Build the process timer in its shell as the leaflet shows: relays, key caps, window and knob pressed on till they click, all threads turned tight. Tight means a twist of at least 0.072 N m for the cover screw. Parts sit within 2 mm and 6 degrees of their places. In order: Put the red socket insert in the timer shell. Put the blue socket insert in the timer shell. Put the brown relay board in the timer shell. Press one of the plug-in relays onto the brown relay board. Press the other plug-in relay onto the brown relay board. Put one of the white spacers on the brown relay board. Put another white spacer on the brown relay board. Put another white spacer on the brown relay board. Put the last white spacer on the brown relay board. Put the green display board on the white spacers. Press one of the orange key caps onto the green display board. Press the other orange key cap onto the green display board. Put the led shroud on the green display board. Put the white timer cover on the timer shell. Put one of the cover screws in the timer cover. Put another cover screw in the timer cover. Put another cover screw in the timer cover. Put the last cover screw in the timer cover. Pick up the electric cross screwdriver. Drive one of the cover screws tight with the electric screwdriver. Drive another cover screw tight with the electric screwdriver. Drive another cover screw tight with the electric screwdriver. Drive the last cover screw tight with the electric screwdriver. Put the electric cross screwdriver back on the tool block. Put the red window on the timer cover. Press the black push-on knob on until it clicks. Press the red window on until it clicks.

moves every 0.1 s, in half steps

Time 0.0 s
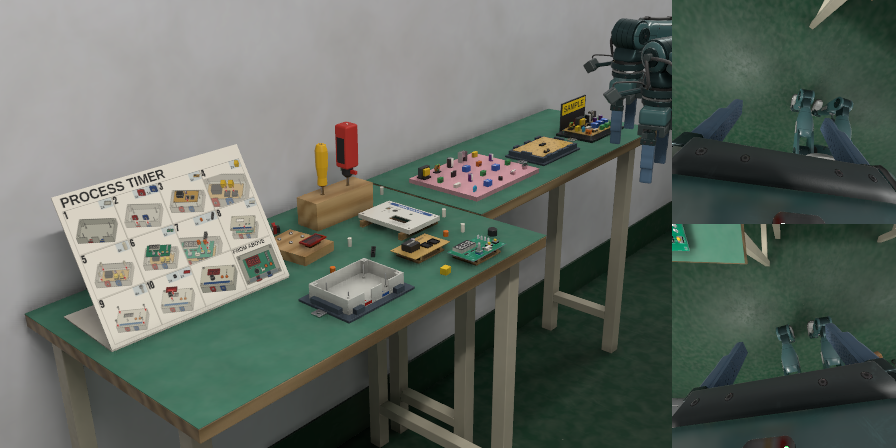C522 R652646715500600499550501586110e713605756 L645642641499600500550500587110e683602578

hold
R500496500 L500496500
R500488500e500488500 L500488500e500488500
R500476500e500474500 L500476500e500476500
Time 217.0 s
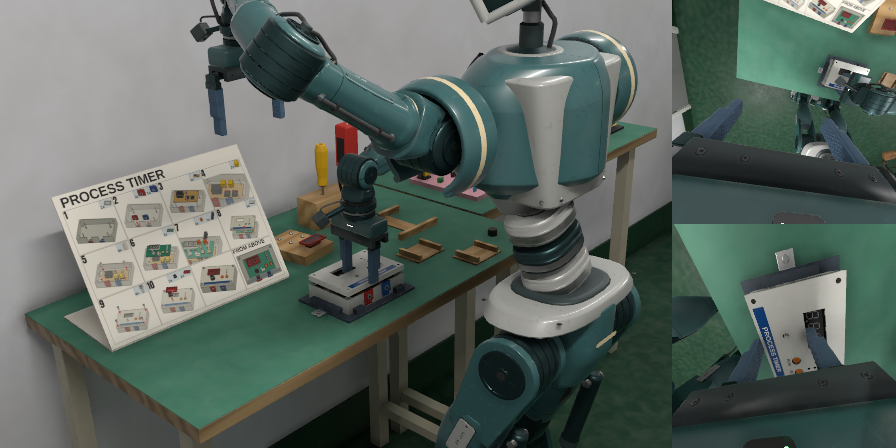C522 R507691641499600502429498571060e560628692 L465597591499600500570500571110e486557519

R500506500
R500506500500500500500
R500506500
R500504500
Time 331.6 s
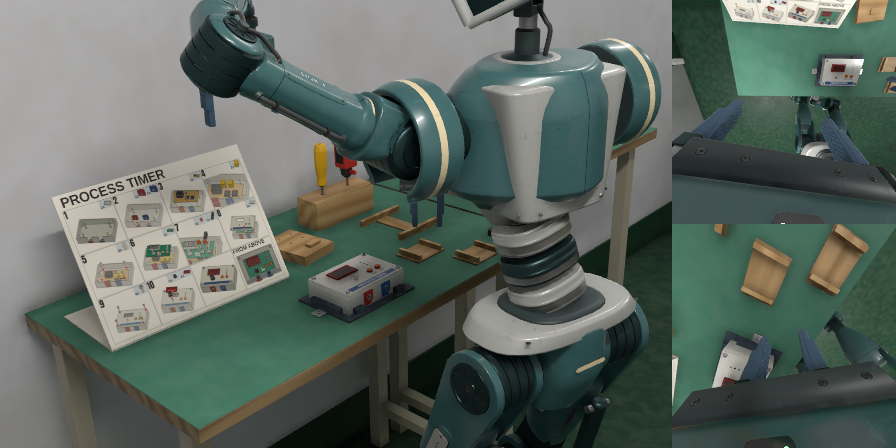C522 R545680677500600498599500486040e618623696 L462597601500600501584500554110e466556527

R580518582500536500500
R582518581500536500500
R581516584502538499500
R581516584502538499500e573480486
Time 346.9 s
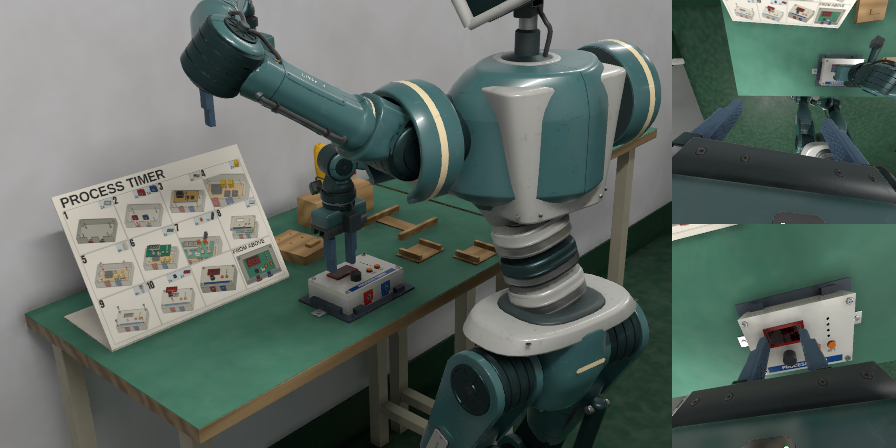C522 R498688648500600501570499571043e567626673 L462597601499600501584500554110e466557527

R503508501
R503508501
R500508500
R500508500
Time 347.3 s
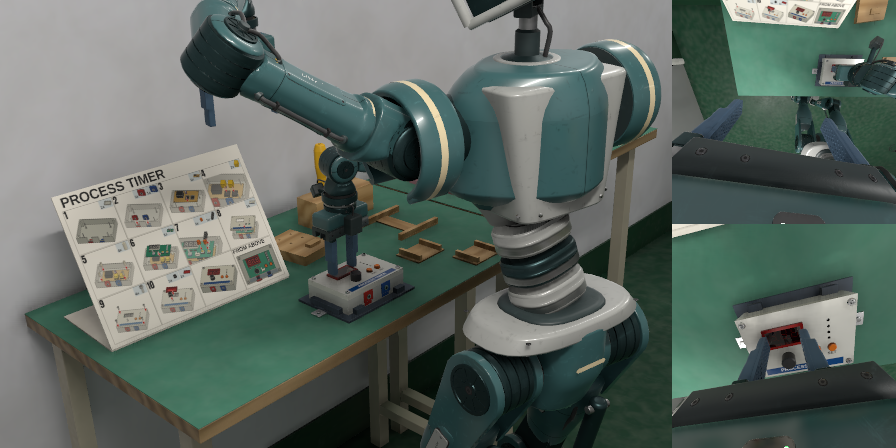C522 R498690648500600501570500571043e568627673 L462597601499600501584500554110e466557527

R499508498
R500508500
R500508500
hold
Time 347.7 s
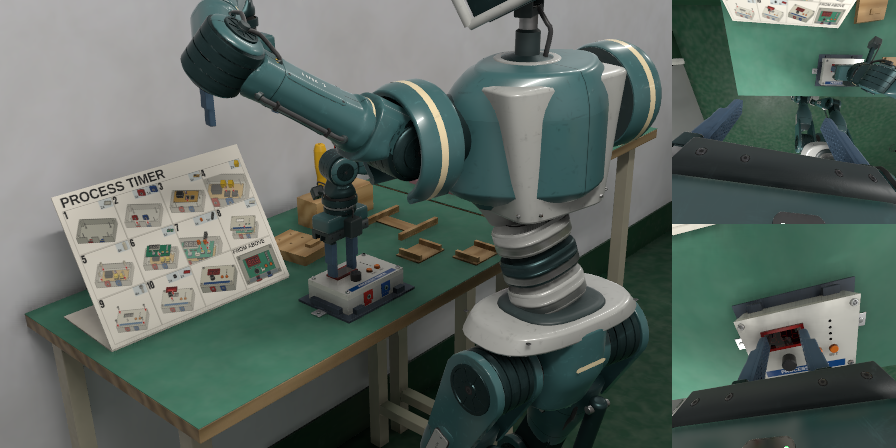C522 R498691648500600501570500571043e568628673 L462597601499600501584500554110e466556527

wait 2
R500510500
R500516500
R500522500
R500526500
R500528500
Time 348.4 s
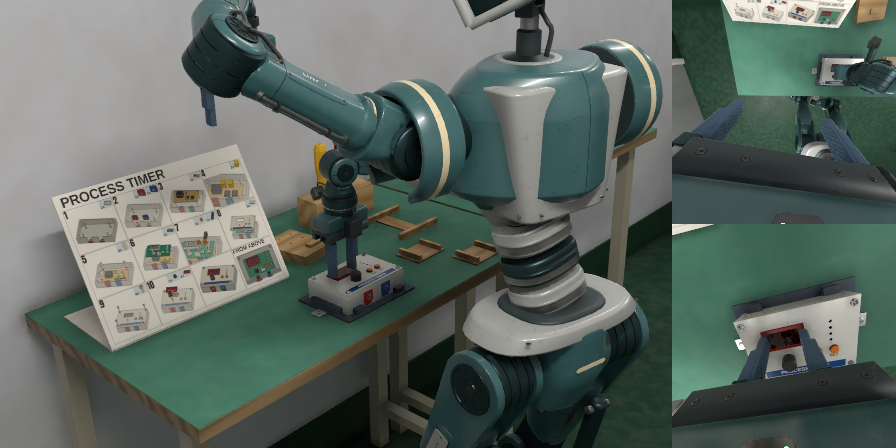C522 R498691648500600501570500571043e568628673 L462597601499600501584500554110e466556527

R500530500
R500532500
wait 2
R500522500
R500510500
R500488500
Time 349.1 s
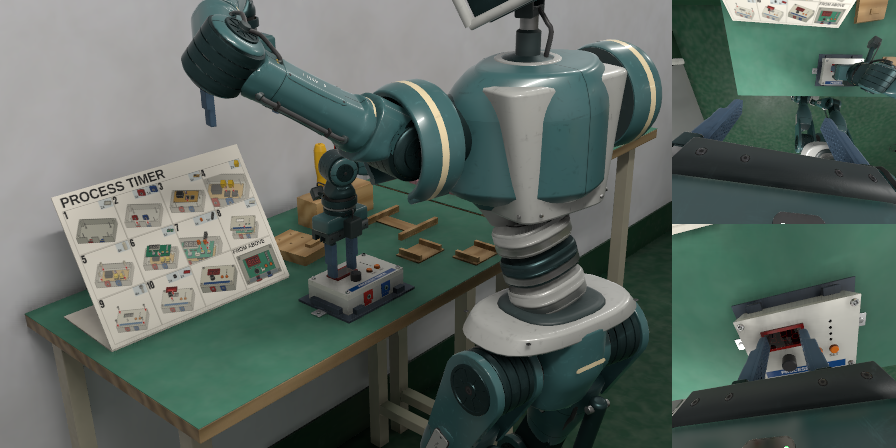C522 R498691648500600501570499571043e568628673 L462597601499600501584500554110e466557527

R500466500
R500460500
R500470500
hold
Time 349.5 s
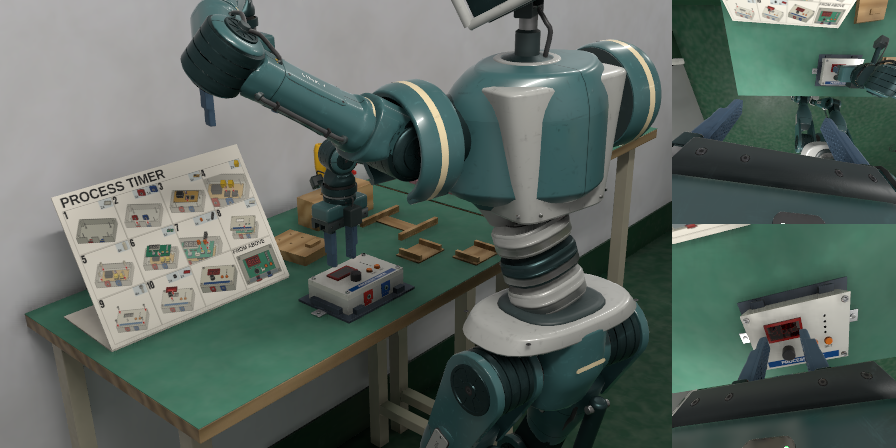C522 R498685648500600501570500571043e568626674 L462597601499600501584500554110e466557527

R500496500
hold
R500500500
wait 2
R504490495500500500517
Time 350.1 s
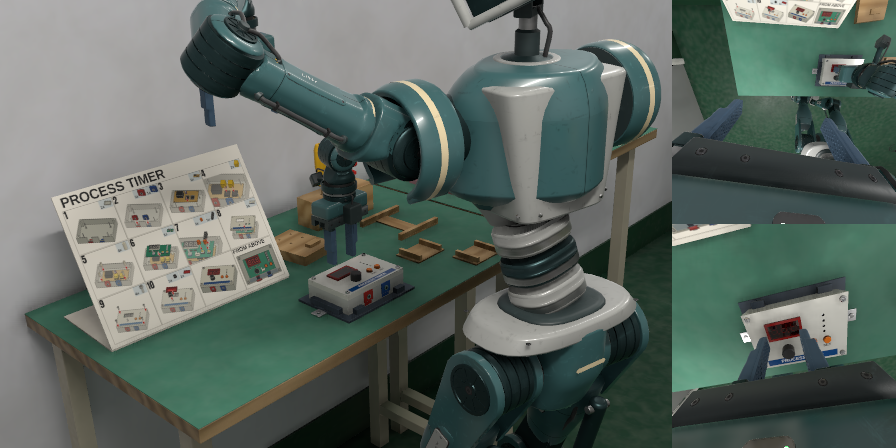C522 R498684648500600501570500571043e568625674 L462597601499600501584500554110e466556527

R507478489
R515458479
R522440470e500474512
R523432465e497468511
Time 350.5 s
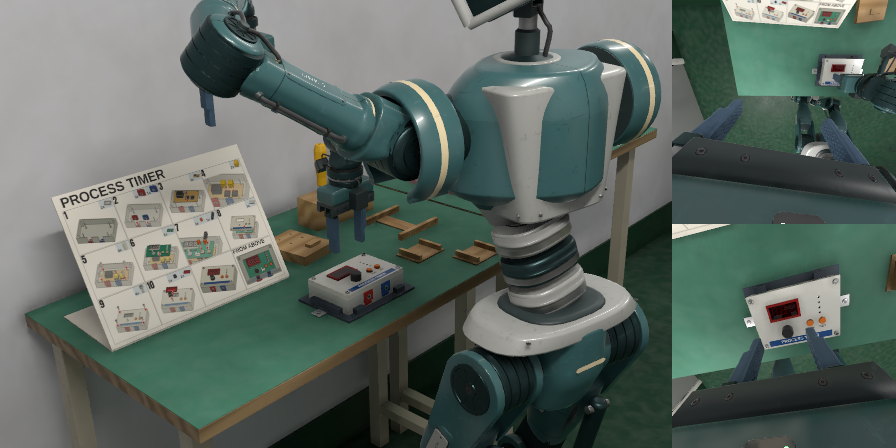C522 R502673642499600501570500571060e568622676 L462597601499600501584500554110e466556527

R521434466
R518452475
R511470484
hold
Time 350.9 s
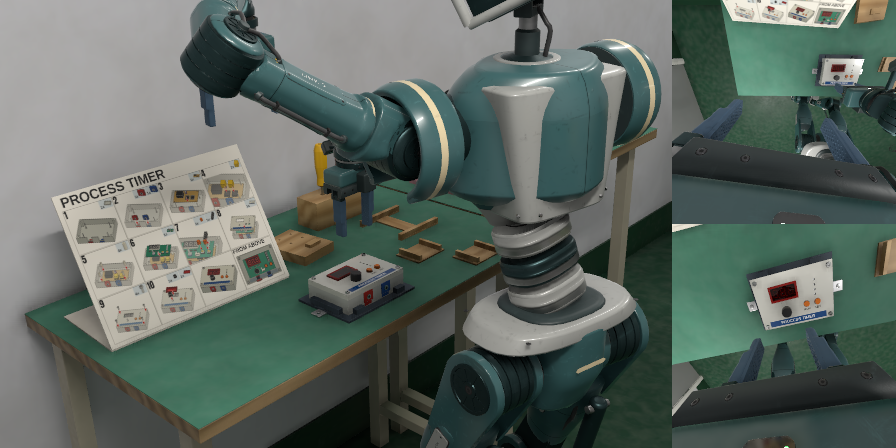C522 R505664637499600501571500571060e568618677 L462597601499600501584500554110e466556527

R501496497
hold
hold
hold
